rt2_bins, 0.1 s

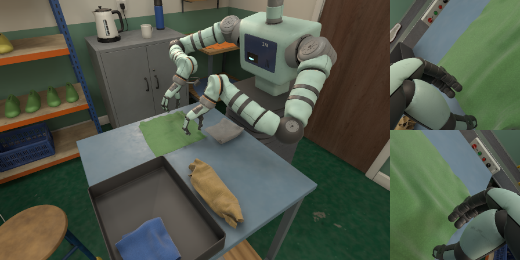R 497 -123 48, 1 -1 -100, 100 9 1, 36, tips 12 15 105, 18 64 105, 4 64 106. L 500 73 50, -1 0 -100, -100 7 1, 37, tips 12 -15 104, 18 -64 106, 3 -64 105. Base. Camera 858 672 576, -41 -68 -60, -85 52 -1

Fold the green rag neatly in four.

0 136 127 128 128 128 128 139 128 128 128 128 128 128 128 128 128 136 128 128 128 128 128 136 128 128 128 128 128 128 128 128 128 128 128 128
